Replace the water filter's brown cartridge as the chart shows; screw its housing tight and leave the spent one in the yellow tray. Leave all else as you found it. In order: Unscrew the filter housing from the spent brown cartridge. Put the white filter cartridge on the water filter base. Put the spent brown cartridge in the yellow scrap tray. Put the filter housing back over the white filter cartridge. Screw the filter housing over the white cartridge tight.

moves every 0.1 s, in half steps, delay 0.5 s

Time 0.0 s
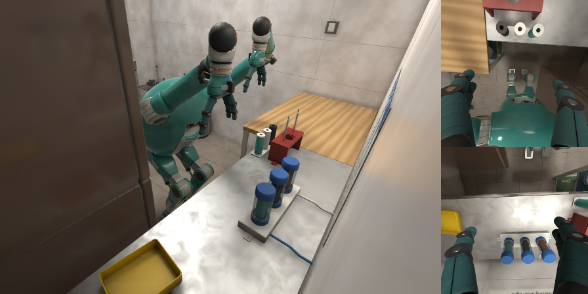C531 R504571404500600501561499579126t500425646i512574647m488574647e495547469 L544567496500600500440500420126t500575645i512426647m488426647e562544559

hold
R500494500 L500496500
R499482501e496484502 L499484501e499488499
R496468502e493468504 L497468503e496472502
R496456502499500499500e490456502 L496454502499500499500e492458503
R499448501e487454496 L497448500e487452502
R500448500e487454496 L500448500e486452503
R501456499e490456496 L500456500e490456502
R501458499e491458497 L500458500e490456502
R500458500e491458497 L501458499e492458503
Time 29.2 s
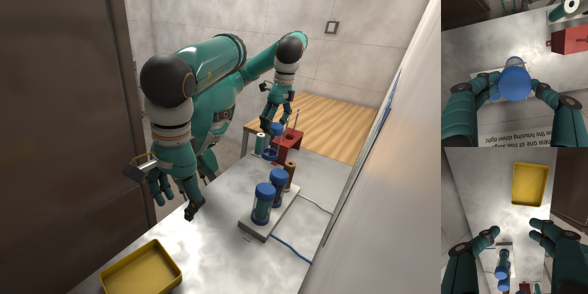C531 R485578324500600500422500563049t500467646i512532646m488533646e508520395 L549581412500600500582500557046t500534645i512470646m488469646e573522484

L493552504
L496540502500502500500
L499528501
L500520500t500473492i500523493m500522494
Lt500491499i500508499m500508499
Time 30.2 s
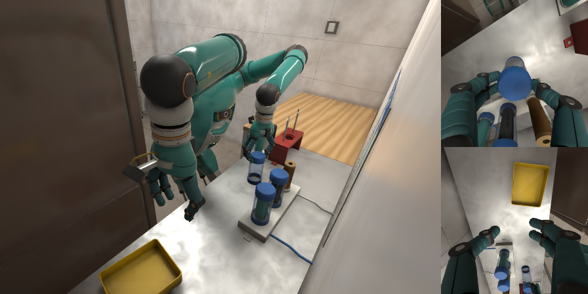C531 R485578324500600500422500563049t500467646i512532646m488533646e508520395 L543611418500600500593500537048t500535645i512470647m488469646e579532480

Li500492500m500493500
Lt500503500i500495500
R501500501 L500498500t500499500m500498500
R512502511 L500484500
R528504523501500499500 L501466501t500496500i500504500m500504500
R544506538503500497500 L502448504500502500500t500495500i500505500m500505500
R555510552503500497500 L505442513500506500500t500495500i500505500m500505500
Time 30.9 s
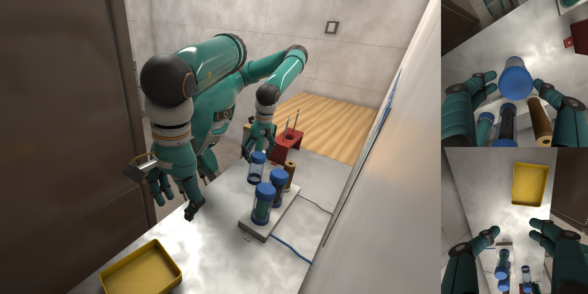C531 R485578324500600500422500563049t500467646i512533646m488533646e508520395 L543611418500600500593500537065t500543645i512460647m488460646e579532480

R566512562503500497500 L511452529500516500500t500495500i500505500m500505500
R574514567506500497500e556518561 L518470548500526500500t500499500i500501500m500501500
R579514571506500497500e556524561 L526488569500536500500t500492499i500507499m500507499
R580514570506500497500 L532500585500542500500t500498500i500502500m500502500
R579512571506498497500 L535504594501546499500t500492499i500507499m500506499
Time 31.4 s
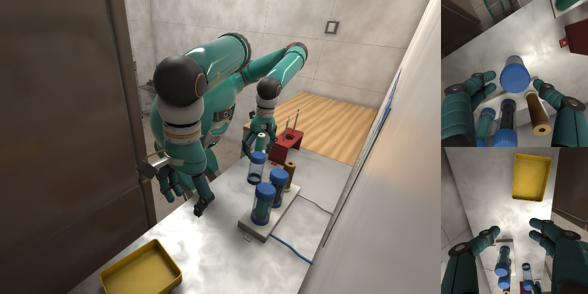C531 R492579330501600501422500563049t500467646i512533646m488533646e515519403 L543602418500600500593500536058t500539645i512463647m488463646e579528483

R577514570507498496500 L535506597503548500500t500501500i500499500m500499500
R577514570505500494500 L534504595503550500500
R577514570504500496500e532524566 L537504595503550500500t500503501m500498501e544506588
R577514570506500497500e533536564 L535504597501550499500
R577516570506500497500 L534504595500548500500
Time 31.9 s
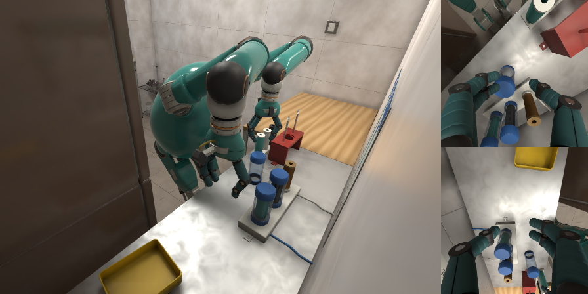C531 R513583348504600505422500563049t500467646i512533646m488533646e528523420 L549597435500600499600500506046t500532645i512469646m488468646e591525499

R577516570506500497500 L531504584503544500500
R577512570505500494500 L528506573503538500500
R577514570505500494500 L520516555503528500500
R576514571504500496500 L514526538500518500500
R573514566506500497500 L508526518500510500500
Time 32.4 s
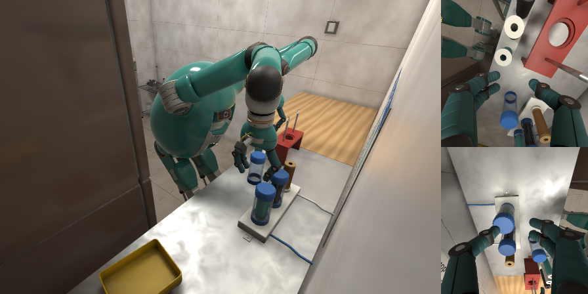C531 R533587367507599509422500562049t500467646i512533646m488533646e537530438 L559598461500600499592499461048t500533645i512468646m488467647e603528524

R567512560506500497500e500512541 L503520506
R555510549504500496500e498506531 L500512500
R542508540
R529506527
R519504518501500499500
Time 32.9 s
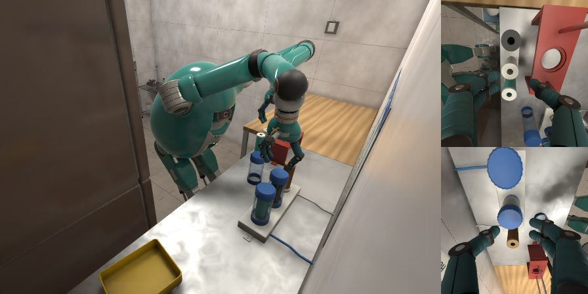C531 R554591386510599513422500562049t500467646i512533646m488533646e539536454 L565602477500600499578500437048t500533646i512468646m488468647e607533538

R509502508
hold
hold
hold
hold
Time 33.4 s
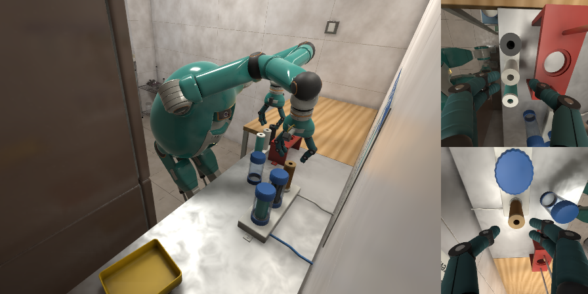C531 R567593397512598515422500562049t500467646i512533646m488533646e539538460 L565604477500600500577500437048t500533646i512468646m488468647e608534538

R500512503 L493514502
R500526506 L487530502
R500540506 L490540502
R499546504 L497542500t500496500i500504500m500504500e504514484
R499542501 L500536500t500495500i500505500m500505500
R500534500t500505500i500496500m500496500 L500526500t500495500m500505500
R500526500i500495500m500495500 L500514500t500495500i500505500m500505500
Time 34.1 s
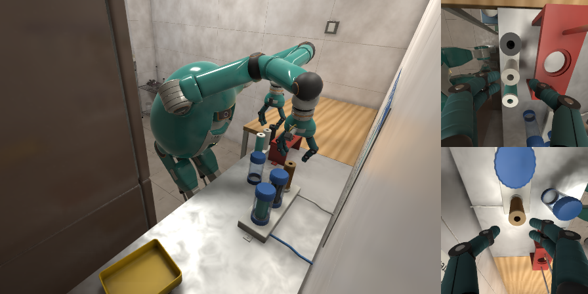C531 R567595398513598516422500562049t500467646i512533646m488533646e539540461 L564606477500600500578500437048t500533646i512468646m488468647e608535536

R500520500t500505500 Lt500495500i500504500m500505500
R500512500t500506500i500495500m500495500 Lt500495500i500504500m500505500
Rt500506500i500495500m500495500 L500500500t500495500i500504500m500505500
Rt500506500i500495500m500495500 Lt500498499i500501500m500501499
Rt500506500i500495500m500495500 Lt500486495i500510497m500510497
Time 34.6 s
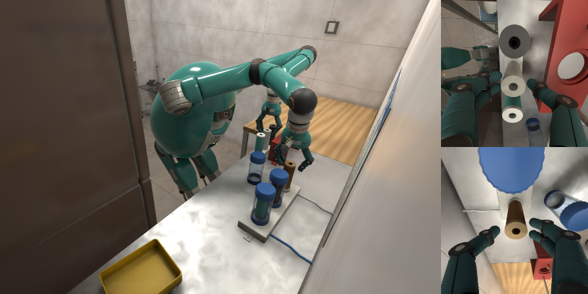C531 R567605399513598516422500562045t500469646i512531647m488531647e541545462 L563615477500600500578500437039t500529646i512472646m488472647e609538533

Rt500507498i500496499m500496499 Lt500474488i500519493m500520492
Rt500519492i500486495m500486495 Lt500466482i500527489m500527489
Rt500531485i500476491m500476491 Lt500468484
Rt500533482i500473489m500473489 Lm500527490
Rt500533483i500472489m500473489
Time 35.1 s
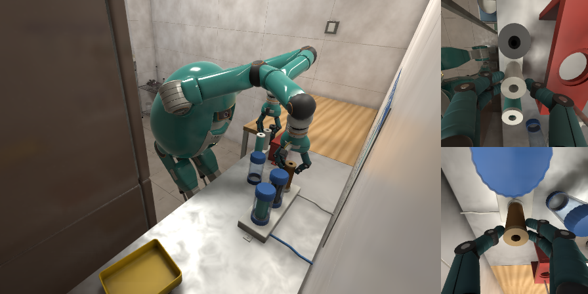C531 R567607399513598516422500563033t500475646i512525647m488525647e541545462 L563616477500600500578500437032t500525646i512475647m488476647e609538533

Rt500530485i500473490m500475490
R500496500t500524489i500478492m500480493 L500498500
R500480500t500523490i500479493m500481494 L500482500
R500460500 L500462500
R496436499e490466496 L500442500
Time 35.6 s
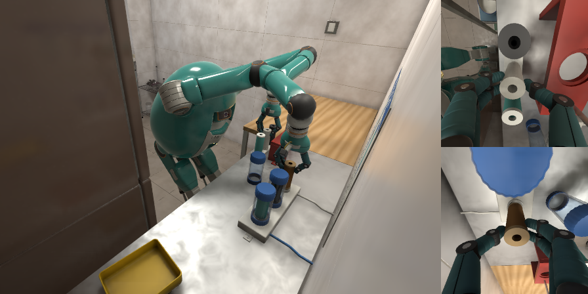C531 R567607399513598516422500563028t500479645i512525646m488524646e541545462 L563616477500600500578500437028t500522644i512476646m488477646e609538533

R493416496e486454492 L499426501
R486404489e484448485 L499412501
R478402482 L499406499
R465416473 L500416489
R454438465 L501432479e483472489
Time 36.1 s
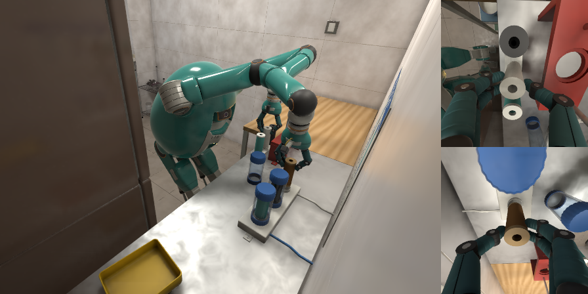C531 R567602399513598516422500562028t500479645i512525646m488524646e540542462 L563610477500600500578500437028t500522644i512476646m488477646e608535536

R438464452 L503446456e483474465
R425482443 L504458432e486480442
R416494435 L506470412
R412500430 L507482402
R410502432 L507494397500500500500
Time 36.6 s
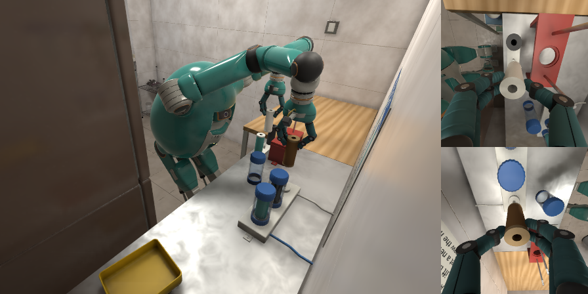C531 R561578394513598516422500563028t500479645i512525646m488524646e536529456 L563588476500600499578500437028t500522644i512476646m488477646e604526538

R410502432e480474431 L505504395
R410504432 L507514397
R412510433 L507522397
R415522433t500523491 L508526398
R415530433 L508528398500498500500
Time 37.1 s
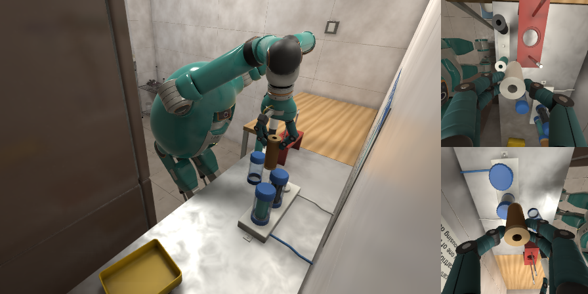C531 R539574378513598516422500562028t500479645i512525646m488524646e533523442 L564579455500600500578500437028t500522644i512476646m488477646e599524518

R416536435 L508530398
R417540436e467504422 L507530399
R416542437e462510420 L507528408
R418542439t500525489i500478492m500479493e457512421 L505524419
R418540439t500524489m500480493 L504528438
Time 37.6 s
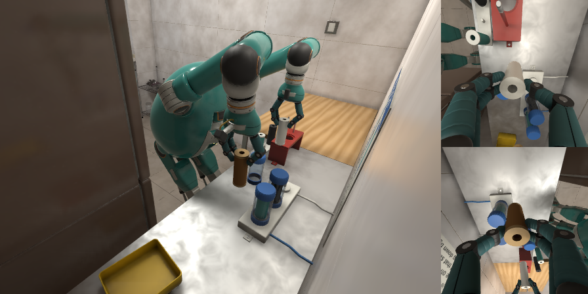C531 R516578360513598516422500562029t500478645i512525646m488524646e526519421 L566584427500600501578501437028t500522644i512476646m488477646e591529494

R417540436t500525489 L504532457
R417542436t500523490i500479493m500481493 L504532479
R419542437 L503522491
R420538442t500526488i500477491m500478492 L500512497
R426536444t500529486i500474490m500476491
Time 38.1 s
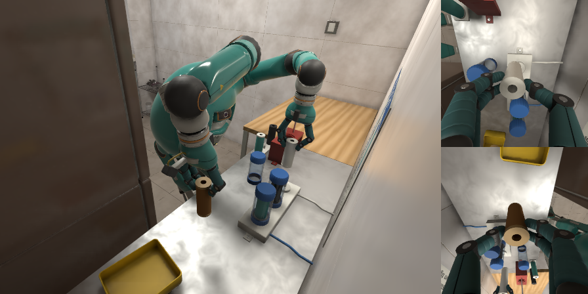C531 R493589344513598516422500562029t500478645i512524646m488523646e515522399 L567591403500600501578501437028t500522644i512476646m488477646e576539475

R438530452t500532483i500472488m500473489
R452524463i500472489
R470520477499500501500t500530486i500473490m500476491
R484516488t500524490i500478492m500480493
R496510496t500522491i500479493m500481494 Lt500470486i500527489m500527489
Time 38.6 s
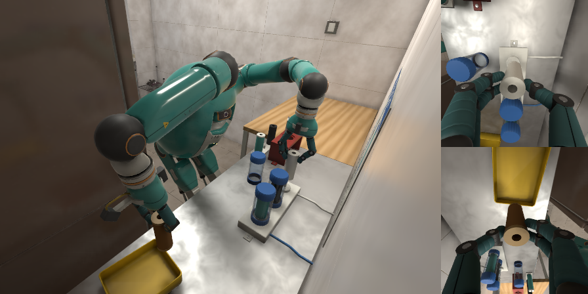C531 R471599327513598517422500562028t500478645i512524646m488523646e498531380 L568597398500600500578500437028t500522644i512476646m488477646e574542472

hold
hold
hold
R500512500 L499510504
R500526500 L499522507
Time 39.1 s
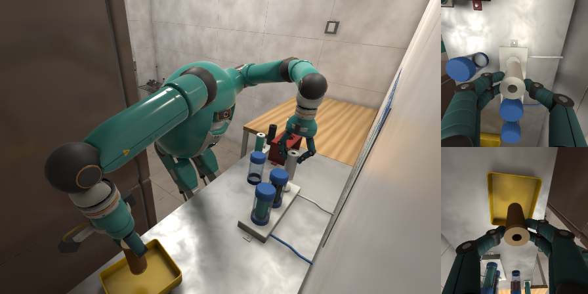C531 R461605320513598516422500562028t500478645i512525646m488523646e491536375 L568597398500600500578500437028t500522644i512476646m488477646e575542473

R500536500 L500528506
R500540500 L500528500
R500536500 L500530500
R499528499 L500530500
R500520500 L500524500
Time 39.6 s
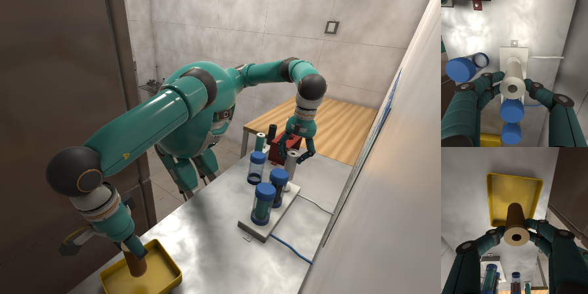C531 R461608320513598516422500562028t500478645i512524646m488523646e491537374 L567599399500600500578500437028t500522644i512476646m488477646e576543473

R500514500t500518493i500484495m500486495 L500518500
Rt500506498i500494499m500495499 L500510500
Rt500499500i500501500m500501500
R499502499t500498500i500502500m500502500
Rt500498500i500504500m500503500
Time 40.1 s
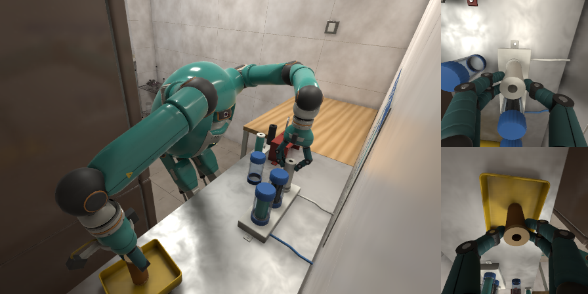C531 R461617320513598516422500562028t500478645i512524646m488523646e491541373 L568607399500600500578500437028t500522644i512476646m488477646e578546473

Rt500497500i500504500m500504500
R500502500t500491500i500508500m500508500
Ri500504500m500506500
Rt500494500
R500496500 Lt500477490i500521492m500521492
R500484500 L500502500t500492498i500507498m500507498
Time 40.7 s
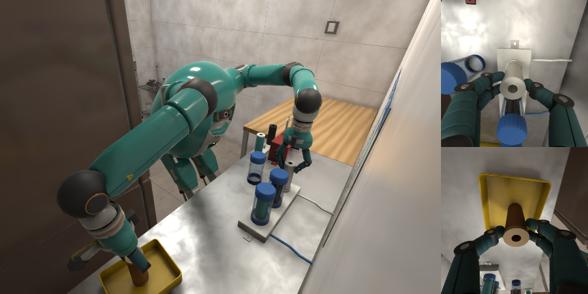C531 R461617320513598516422500562035t500475645i512527646m488526646e492542373 L568608399500600500578500437027t500522644i512476646m488477646e578547473

R500466500 L500500500t500501500i500499500m500499500
R501446499 Lt500502500i500498500m500498500
R504432498499500501500 L499500501t500502500i500497500m500497500
R513420493495500506500 Lt500503500i500496500m500496500
R522412485490500507500 L500496500t500513500i500488500m500487500
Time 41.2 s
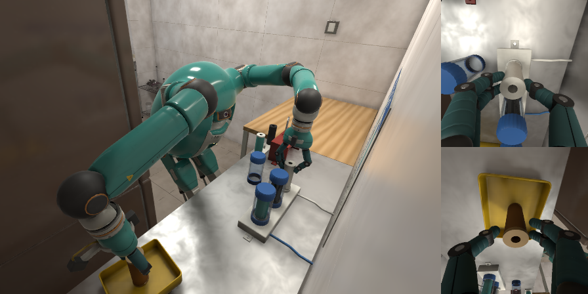C531 R461617320513598516422500562048t500467645i512532646m488532646e491541373 L568608399500600500578500437028t500522644i512476646m488477646e578547473

R528416482488500510500 L500482500t500516500i500487500m500486500
R529426481486500512500 L500462500
R528440482486500512500 L497444503500496500500t500507500
R522454485489500509500 L490436507500488500500
R515468490492500506500 L475448518500470500500
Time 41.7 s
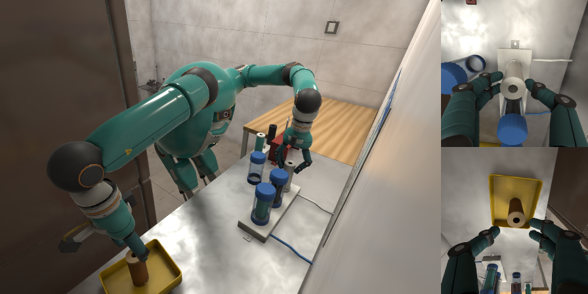C531 R463600319510599513422500562049t500467645i512532646m488533646e493533377 L567608399500600500578500437036t500527645i512472646m488473646e578547473

R510480493 L458468530500450500500e503456523
R504490496497500500500 L440488543500430500500
L429500552500416500500
L428504553500412500500
L435508549500418500500
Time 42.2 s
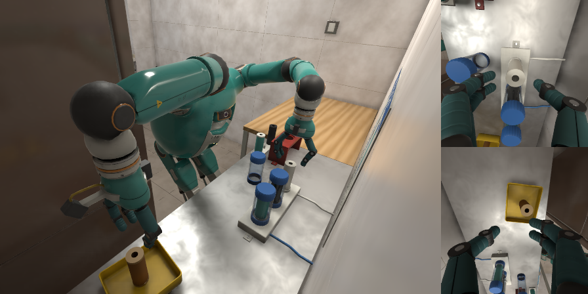C531 R469583314501600502422500562049t500467645i512532646m488533646e498529382 L566595400500600500582500443063t500541645i512460646m488460646e576540475

L449516537500436500500
L463526525500454503500
L481528515500474503500
L495522506
L500512500
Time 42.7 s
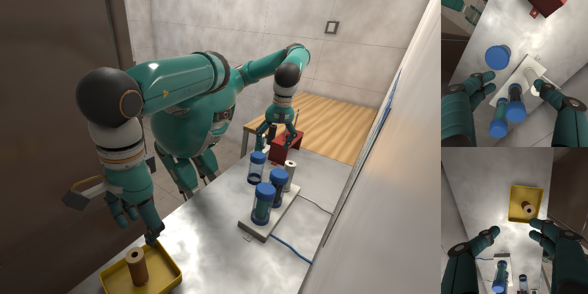C531 R470581313500600500422500562049t500467645i512532646m488533646e498528382 L549593413501600500600499508064t500542645i512460646m488460646e577528482

hold
hold
L500500500
hold
hold
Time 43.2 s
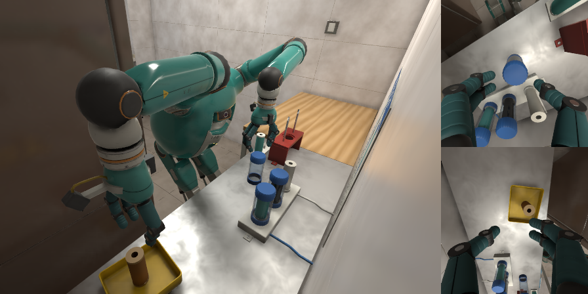C531 R470581313500600500422500562049t500467645i512532646m488533646e498528382 L543599418500600500593500537064t500542645i512460646m488460646e577527483

L501516499
L503534497
L501542499
L500542500t500495500i500504500m500504500
L500534500i500505501m500505501
L500526500m500505500
L500514500t500495500i500505500m500505500
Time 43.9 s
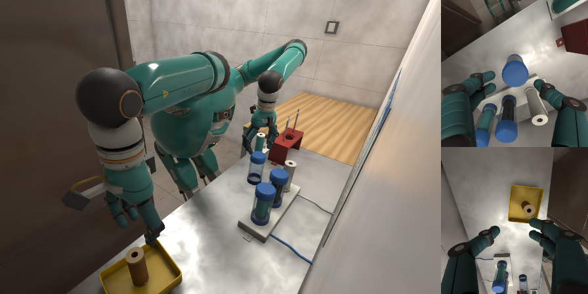C531 R470581313500600500422500562049t500467645i512532646m488533646e498528382 L543603418500600500593500536064t500542645i512460646m488460646e578528482

Li500505500m500505500
Lt500495501i500505500m500505500
Lt500501500i500501500m500501500
Lt500487497i500509498m500509498
Lt500473492i500519495m500519495
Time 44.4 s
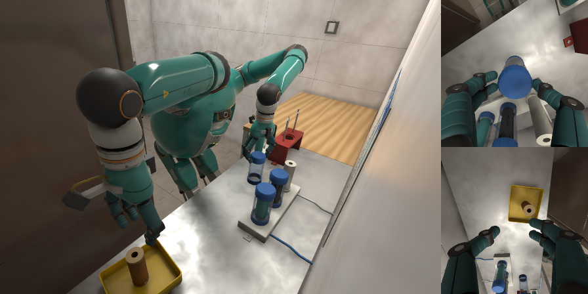C531 R470581313500600500422500562049t500467645i512532646m488533646e498528382 L543611418500600500593500536054t500537645i512465647m488465647e578532480

Lt500463486i500527492m500527492
Lt500466487i500527492m500527492
Lt500465486i500529491m500529491
hold
L500496500
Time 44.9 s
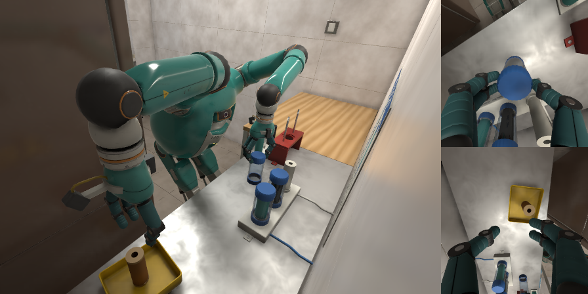C531 R470581313500600500422500562049t500467645i512532646m488533646e498528382 L543611418500600500593500536048t500534645i512468646m488468646e578532480

L500482500
L501464499500498500500
L506446497500494500500
L508430494500492500500
L518416487500484500500
L525408482500476500500
L529404478500472500500
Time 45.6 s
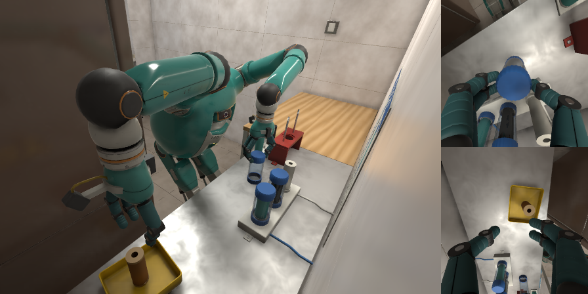C531 R470581313500600500422500562049t500467645i512532646m488533646e498528382 L543608418500600500593500536047t500532645i512468646m488468646e578530481

L530408476500472500500
L530428476500472500500
L529450478500474500500
L529468478501474499500
L529478478501474499500
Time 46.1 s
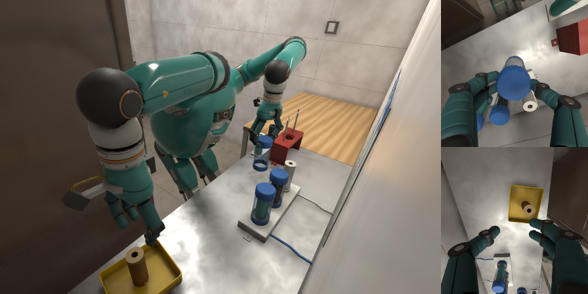C531 R470581313500600500422500562049t500467645i512532646m488533646e498528382 L548587414500600500587500550047t500532645i512468646m488468646e574523484

L532488475500470500500
L533494474500468500500
L533496474499470499500
L530496476499472499500
L528498479500476500500
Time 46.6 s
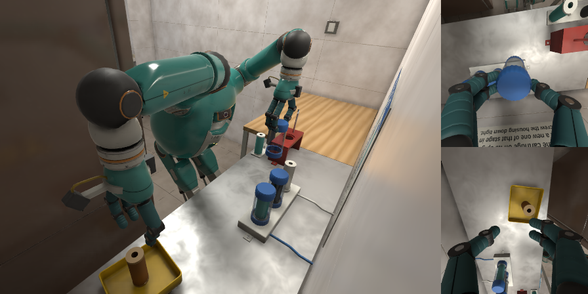C531 R470581313500600500422500562049t500467645i512532646m488533646e498528382 L556572408500600500571500570047t500532645i512468646m488468646e568522480

L521500484500482500500
L514500488500488500500
L510498493499492499500
hold
hold
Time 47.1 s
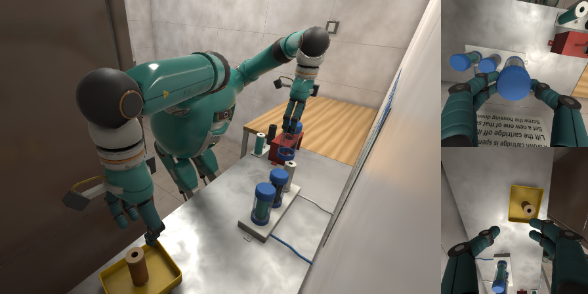C531 R470581313500600500422500562049t500467645i512532646m488533646e498528382 L564570401500600500550500587047t500532645i512468646m488468646e563528474

hold
L499516501500498500500
L500536503500496500500
L501554501500496500500
L500568500500496500500
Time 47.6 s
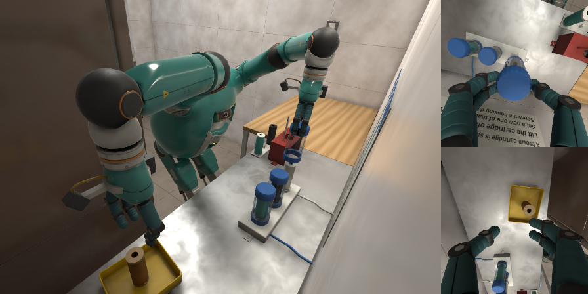C531 R470581313500600500422500562049t500467645i512532646m488533646e498528382 L567570399500600500542500591047t500532645i512468646m488468646e561530471

L500576500500496500500
L500578500500496500500
L500566500500496500500
L500554500500496500500
L501540499
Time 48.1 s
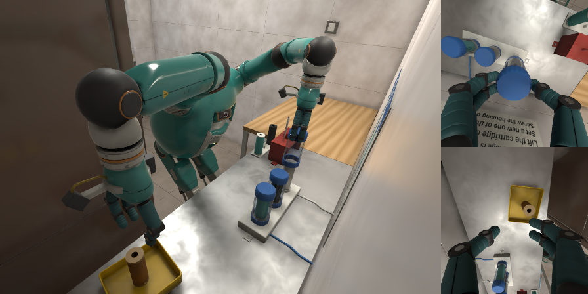C531 R470581313500600500422500562049t500467645i512532646m488533646e498528382 L567579399500600500540500592047t500532645i512468646m488468646e567531474

L500530500500498500500
L500522500
L500516500
L500510500
hold
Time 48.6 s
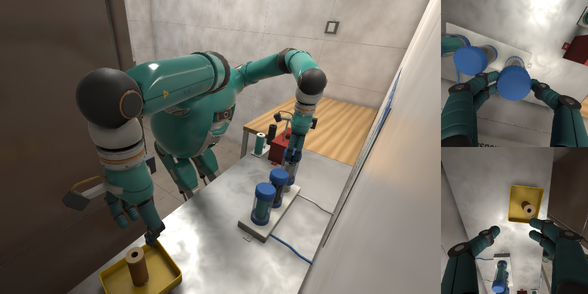C531 R470581313500600500422500562049t500467645i512532646m488533646e498528382 L567597399500600500536500593047t500532645i512468646m488468646e572536474

hold
hold
L499502499501526501500
L499502499501556501500
L499502499500584500500
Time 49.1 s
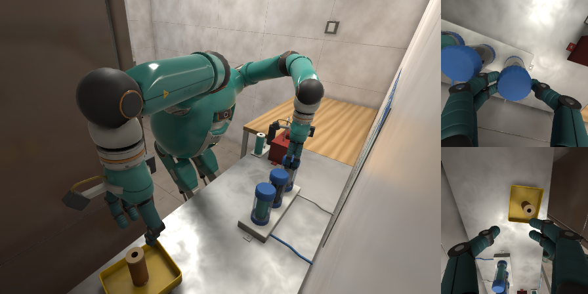C531 R470581313500600500422500562049t500467645i512532646m488533646e498528382 L567601400500600500536500593046t500533645i512469646m488469646e573537474

L499502499501604499500e503510497
L497502497501614499500
L499502499501614499500
L499502499500614500500
L499502499501614499500
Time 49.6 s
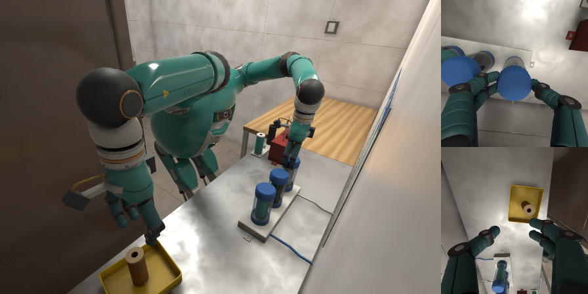C531 R470581313500600500422500562049t500467645i512532646m488533646e498528382 L567601399500600500566501575046t500533645i512469646m488469646e574538474

L499502499501614499500
L499504499501614499500
L499504499500612500500
L499502499500612500500
L499504499500614500500
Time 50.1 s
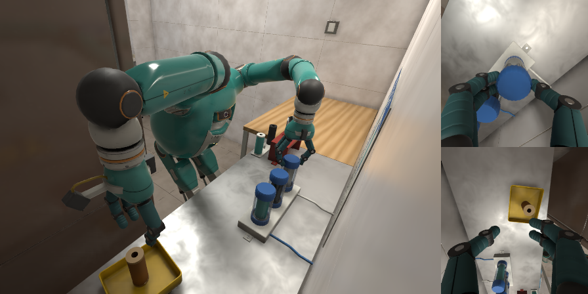C531 R470581313500600500422500562049t500467645i512532646m488533646e498528382 L567602399500600500598500480046t500533645i512469646m488469646e576542474

L500504500499614499500
L500504500499614499500
L500504500500612500500e501504499
L500504500500612500500
L501504499500614500500
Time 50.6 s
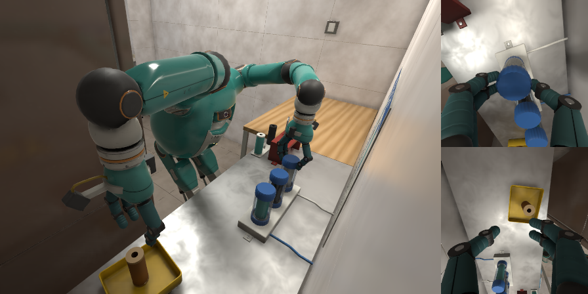C531 R470581313500600500422500562049t500467645i512532646m488533646e498528382 L567602399499600500532501405046t500532645i512469646m488469646e577545473

L501504499500614500500
L501504499500612500500
L501504499499612501500
L501504499499614501500
L501504499500614500500
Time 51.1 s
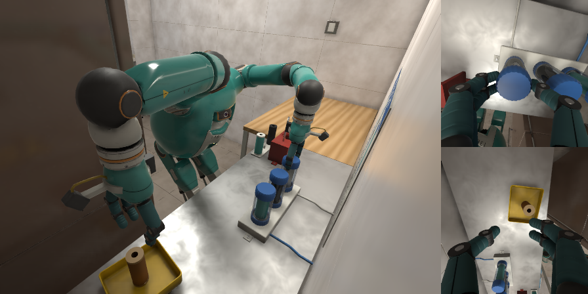C531 R470581313500600500422500562049t500467645i512532646m488533646e498528382 L567602399500600501433500425046t500532645i512469646m488469646e577547473

L503504497500612500500
L503504497500612500500
L503504497500614500500
L503504497501614501500
L501504496501608501500t500473491i500521494m500522494
